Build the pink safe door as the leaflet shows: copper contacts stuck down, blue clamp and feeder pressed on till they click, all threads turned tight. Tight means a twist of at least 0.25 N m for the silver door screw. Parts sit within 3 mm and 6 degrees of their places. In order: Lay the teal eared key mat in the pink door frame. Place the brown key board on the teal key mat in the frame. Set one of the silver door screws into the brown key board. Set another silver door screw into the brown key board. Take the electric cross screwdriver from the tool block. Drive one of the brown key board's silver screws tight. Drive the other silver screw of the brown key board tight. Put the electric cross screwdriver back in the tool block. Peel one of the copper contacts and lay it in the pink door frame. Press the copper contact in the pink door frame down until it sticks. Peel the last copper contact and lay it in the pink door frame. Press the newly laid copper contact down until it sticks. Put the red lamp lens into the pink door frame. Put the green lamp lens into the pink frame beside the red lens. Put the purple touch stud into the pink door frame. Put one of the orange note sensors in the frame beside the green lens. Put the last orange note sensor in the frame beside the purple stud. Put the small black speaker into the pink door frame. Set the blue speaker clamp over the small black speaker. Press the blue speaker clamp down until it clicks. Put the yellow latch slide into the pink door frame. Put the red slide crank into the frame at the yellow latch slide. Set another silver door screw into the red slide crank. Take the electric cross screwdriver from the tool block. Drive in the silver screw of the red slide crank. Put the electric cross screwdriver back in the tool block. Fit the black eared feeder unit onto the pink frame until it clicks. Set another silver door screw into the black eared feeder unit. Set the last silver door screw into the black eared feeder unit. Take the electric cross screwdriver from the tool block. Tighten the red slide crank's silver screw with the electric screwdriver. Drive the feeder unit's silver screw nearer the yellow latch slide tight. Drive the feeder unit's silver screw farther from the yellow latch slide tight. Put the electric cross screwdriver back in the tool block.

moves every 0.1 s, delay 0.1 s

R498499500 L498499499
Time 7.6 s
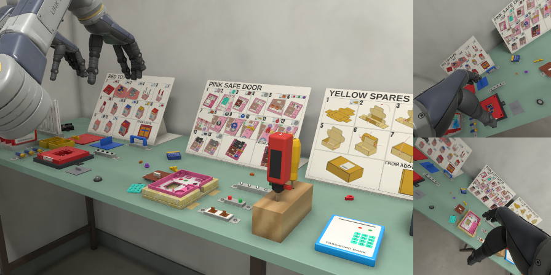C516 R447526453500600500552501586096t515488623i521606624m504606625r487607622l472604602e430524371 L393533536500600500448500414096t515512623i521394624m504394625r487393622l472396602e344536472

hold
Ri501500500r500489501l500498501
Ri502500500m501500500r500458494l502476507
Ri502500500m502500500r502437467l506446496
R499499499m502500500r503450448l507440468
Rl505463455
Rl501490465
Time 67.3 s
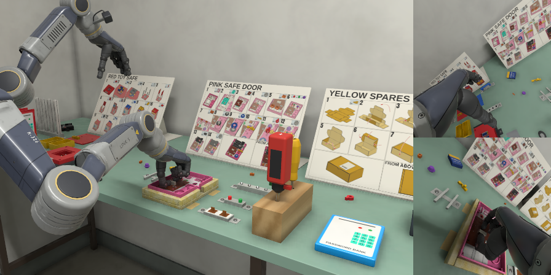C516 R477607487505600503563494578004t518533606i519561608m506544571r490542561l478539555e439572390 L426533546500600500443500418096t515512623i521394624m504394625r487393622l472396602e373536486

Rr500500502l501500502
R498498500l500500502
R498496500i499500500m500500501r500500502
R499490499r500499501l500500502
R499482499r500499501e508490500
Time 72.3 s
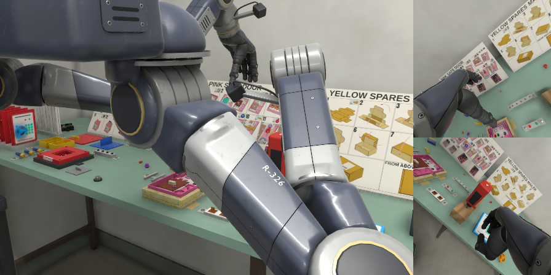C516 R540568402500600500542500591004t518533606i518561608m506544574r490540566l479539559e530558311 L525533493500600500443500418096t515512623i521394624m504394625r487393622l472396602e472536433

hold
hold
hold
hold
hold
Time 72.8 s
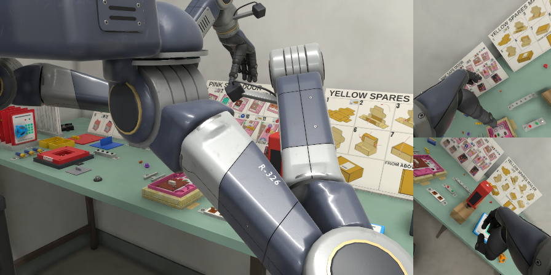C516 R540568401500600500542500591004t518533606i518561608m506544574r490540566l479539559e530558311 L525533493500600500443500418096t515512623i521394624m504394625r487393622l472396602e472536433

hold
Lm500503500
Li498500500m500520498r500513502l500503502
Li496500500m500547483r500540494l502524507
Li495500500m502555459r502561468l506556494
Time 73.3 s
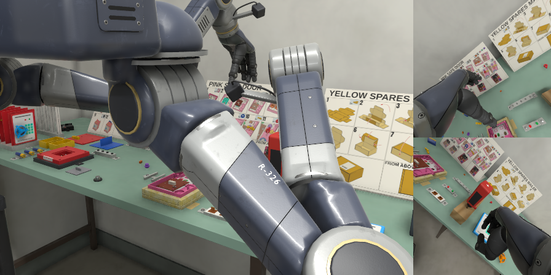C516 R540568401500600500542500591004t518533606i518561608m506544574r490540566l479539559e530558311 L525533493500600500443500418084t515512623i518395624m504431615r487424620l473413609e472536433

Lm502538455r503550450l507560465
Li498500500m502514469r502523458l504536454
Lr501504479l501508468
Lm500500496l500499486
L499500499t500499500i500502500r500499494
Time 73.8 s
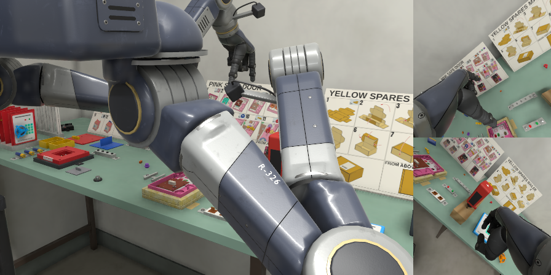C516 R540568401500600500542500591004t518533606i518561608m506544574r490540566l479539559e530558311 L525533493500600500443500418072t515512623i515395624m506456575r490460571l478461563e472536433

L502508498500503500500t500490501i500510501
L506520497500508499500t500486501i500513501r500500497
L509533496501513499500t500486499i500515494
L512543495501517499500t500488493i500514487
L514547494501519498500t500487485i500513484
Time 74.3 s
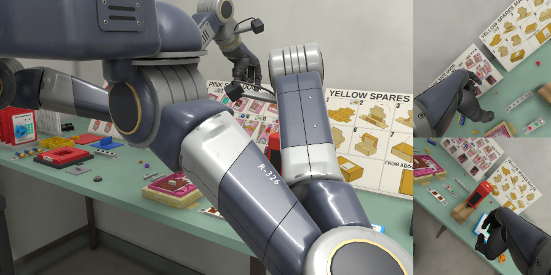C516 R540568401500600500542500591004t518533606i518561608m506544574r490540566l479539559e530558311 L531549491501600501426501432040t515492620i516418615m506456575r490460566l478461560e470545431

L515548495501519498500t501490485i501510489
L515548495501518498500t501489489i501510495
L514548495500518498500t501489495i501509499e491521498
L515547494501519498500t501490498i502512500e492518499
L515547494501519498500t501491500i501505500e492515502
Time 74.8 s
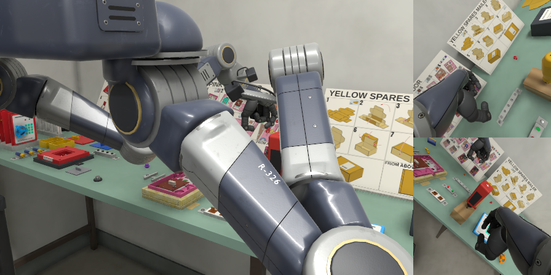C516 R540568401500600500542500591004t518533606i518561608m506544574r490540566l479539559e530558311 L539573489504600501409504459017t517476606i517433608m506456574r490460566l478461560e465558430

L515548494501518498500i501505500
L514547494500518498500t500496500i500503500
L511537496500515498500t499502499i500504499m500500499l500499499
L507523498500509498500t500504500i500501500m501500500
L502511499500504499500t500498500i500501500
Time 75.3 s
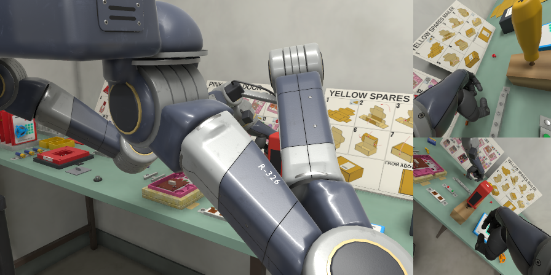C516 R540568401500600500542500591004t518533606i518561608m506544574r490540566l479539559e530558311 L546595486507600500401507487010t517472606i518438608m506456574r490460566l478461559e462563434

Lm500500501
L499499499t500495500
Lt501493497i501507497m499500499r500500499l501500499
Lt500501500i500499500m500500499l501500500
Lt500501501i500498501m500500501r500500501
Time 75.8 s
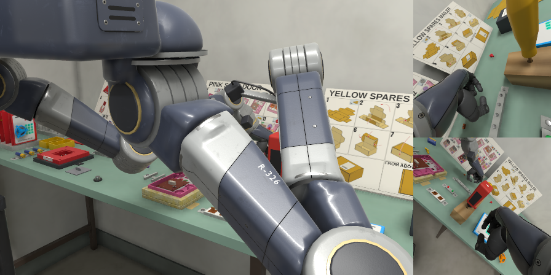C516 R540568401500600500542500591004t518533606i518561608m506544574r490540566l479539559e530558311 L547596486507600500401507488001t518466605i519442606m506457574r490460565l479461559e462563434

Lt500502501m500500501r500500501
hold
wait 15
L498498500
L497498499
hold
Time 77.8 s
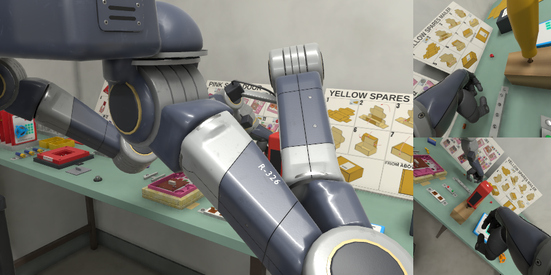C516 R540568401500600500542500591004t518533606i518561608m506544574r490540566l479539559e530558311 L546595486507600500401507488005t518468606i518438608m506457575r490460566l479461559e462563434

hold
L499499500
hold
L500505494
L501512486501501499500
L502519482
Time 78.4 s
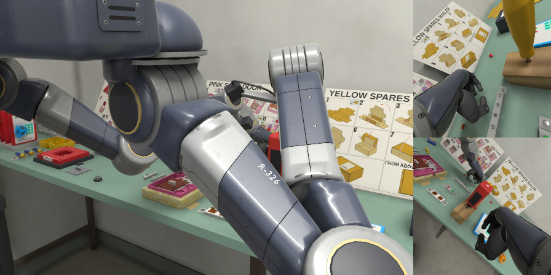C516 R540568401500600500542500591004t518533606i518561608m506544574r490540566l479539559e530558311 L547598483507600501401507488005t518468606i518438608m506457575r490460566l479461559e461565432

L501522483
L501520488
L500515495
L499510499
L498505500
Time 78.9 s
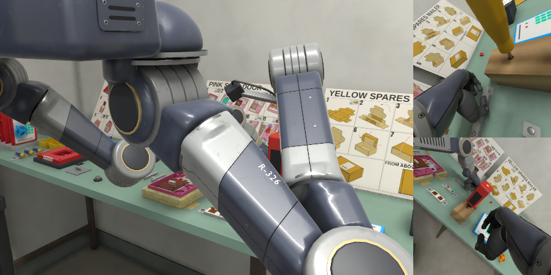C516 R540568401500600500542500591004t518533606i518561608m506544574r490540566l479539559e530558311 L548608478507600501401507489005t518468606i518438608m506457575r490460566l479461559e458569429

hold
hold
L499500500
L499501500
L499501500
L499502500
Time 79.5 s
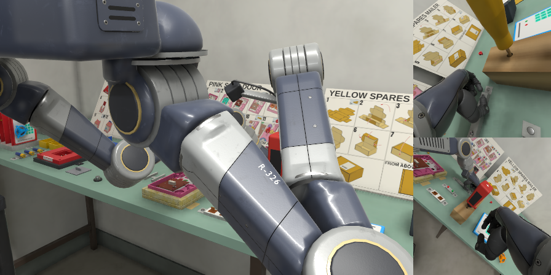C516 R540568401500600500542500591004t518533606i518561608m506544574r490540566l479539559e530558311 L548609478507600501401508489005t518468606i518438608m506457575r490460566l479461559e458570429

L499503499500499500500
L498502499
L498501499
L499501500499500500500
hold
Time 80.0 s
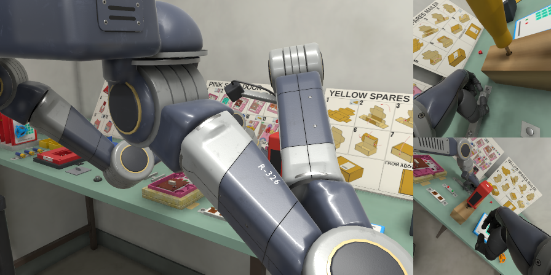C516 R540568401500600500542500591004t518533606i518561608m506544574r490540566l479539559e530558311 L548610478507600501401507488005t517467606i518438608m506457575r490460566l479461559e458570430

Lt500500501
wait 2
Lt500496501i500505500
hold
Li500506500
Lt500500501i501506500
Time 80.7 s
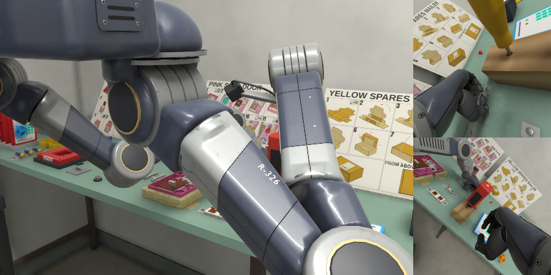C516 R540568401500600500542500591004t518533606i518561608m506544574r490540566l479539559e530558311 L548610478507600500401507488000t517465606i518442608m506457575r490460566l479461559e458570430

Lt500503500i501506499
Lt500502500i500501499
Lt500500499m500500498r500500498l500500499
Lt500498500i500501499m500500497l500500498
Lr500500497
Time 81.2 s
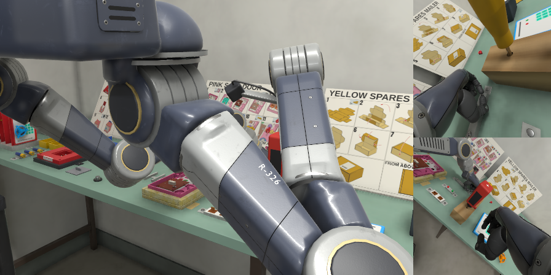C516 R540568401500600500542500591004t518533606i518561608m506544574r490540566l479539559e530558311 L548610478507600500401507488000t517465606i519445608m506457573r490460565l479461559e458570430

Lm500500498r500499498
Ll500500499
Lm500500499
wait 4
L498500500
hold
hold
L498498500
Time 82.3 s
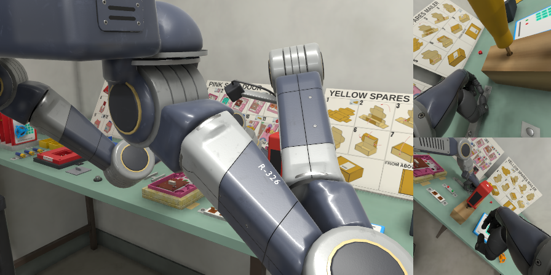C516 R540568401500600500542500591004t518533606i518561608m506544574r490540566l479539559e530558311 L548610478507600500401507488000t517465606i519445608m506457571r490459563l479460557e458570430

L499496500
L499491499
L499486499
L498479500
L496471501e507491497
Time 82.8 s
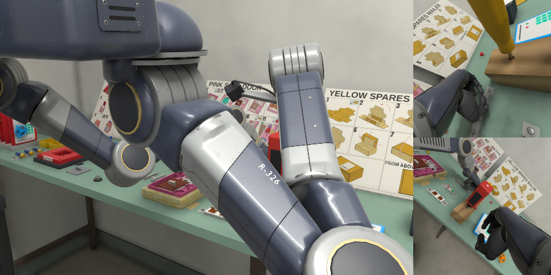C516 R540568401500600500542500591004t518533606i518561608m506544574r490540566l479539559e530558311 L547602478507600500401507488000t517465606i519446608m506457571r490459563l479460557e459569429

L489469501500498500500
L479472502500496501500
L470480504500496501500
L465490504500496500500
L462498505500496500500
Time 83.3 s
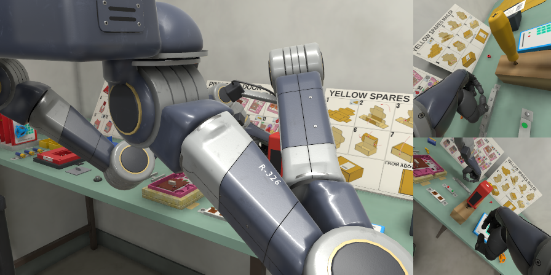C516 R540568401500600500542500591004t518533606i518561608m506544574r490540566l479539559e530558311 L534592480507600501402507481000t517465606i519446608m506457571r490459563l479460557e457571425

L461501505500496501500
L461501505500495501500
L461501505500495500500t501498499r500500499e487513494
L461501505499496500500
L462501505499496501500
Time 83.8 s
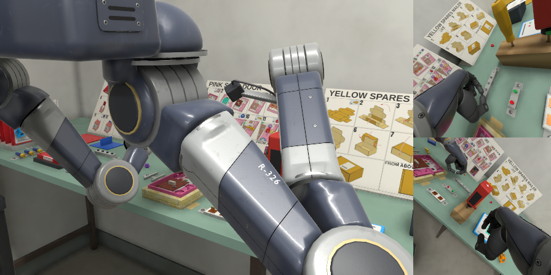C516 R540568401500600500542500591004t518533606i518561608m506544574r490540566l479539559e530558311 L515592483507600502404508473000t518465606i519446608m506457571r490459562l479460557e449580422

L462501505500495501500
L461501505500495500500
L462500505500496500500
L462500505500496501500e489508499
L463502505499496501500e489508498
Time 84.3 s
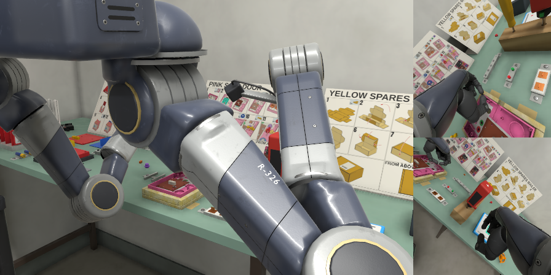C516 R540568401500600500542500591004t518533606i518561608m506544574r490540566l479539559e530558311 L493593486507600503407507464000t518465606i519446608m506457571r490459562l479461556e441587421

L466505504499496500500e486509499
L474510504500497500500e485509498
L487515502
L496516500
L499513499
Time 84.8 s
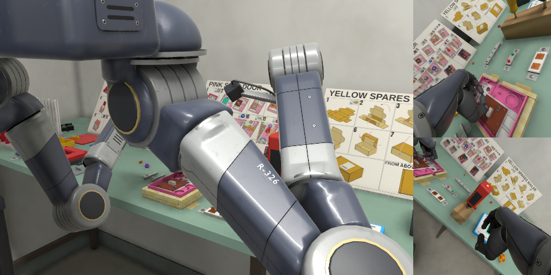C516 R540568401500600500542500591004t518533606i518561608m506544574r490540566l479539559e530558311 L484599487506600503408507461000t518465606i519446608m506457571r490459562l479461556e433591419

L499508500
L498504500
L498502500
hold
hold
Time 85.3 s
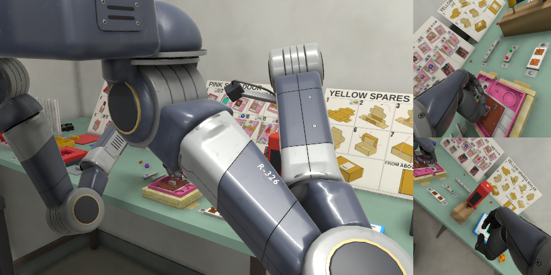C516 R540568401500600500542500591004t518533606i518561608m506544574r490540566l479539559e530558311 L484602487506600503408507461000t518465606i519446608m506457571r490459562l479461556e431592419

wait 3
L500502500
L500504500
L500506500
L500506500
hold
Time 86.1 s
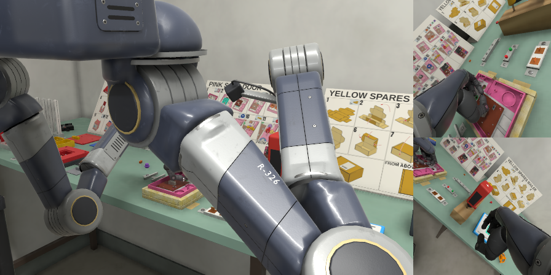C516 R540568401500600500542500591004t518533606i518561608m506544574r490540566l479539559e530558311 L485604487506600503408507461000t518465606i519446608m506457571r490459562l479461556e430593418

hold
hold
L499500499500500499500
hold
L498500499
hold
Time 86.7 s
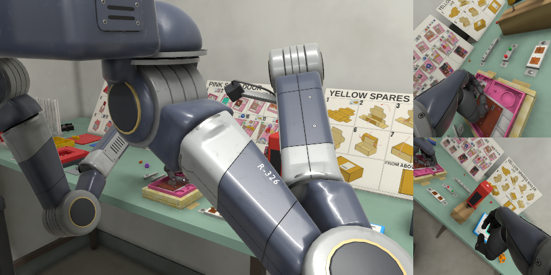C516 R540568401500600500542500591004t518533606i518561608m506544574r490540566l479539559e530558311 L485604487507600503408507461000t518465606i519446608m506457571r490459562l479461556e429593418

hold
hold
L499500501
L499500501500501500500
hold
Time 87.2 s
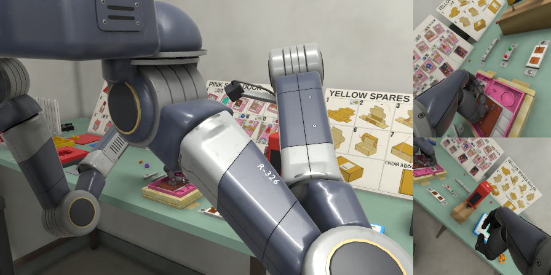C516 R540568401500600500542500591004t518533606i518561608m506544574r490540566l479539559e530558311 L485604487507600503408507461000t518465606i519446608m506457571r490459562l479461556e430593418

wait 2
L499500500
L499501500
L499503500500499501500
L499503499
hold
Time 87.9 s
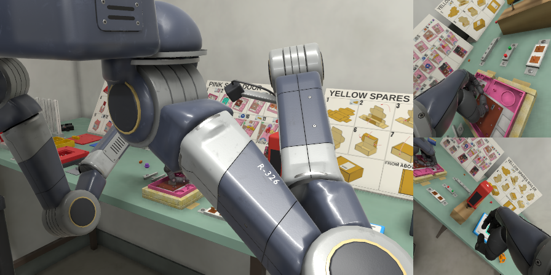C516 R540568401500600500542500591004t518533606i518561608m506544574r490540566l479539559e530558311 L485605487506600502408506461000t518465606i519446608m506457571r490459562l479461556e429593418

L499501500
L499501500
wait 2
L499500500
L499499500
L499498500
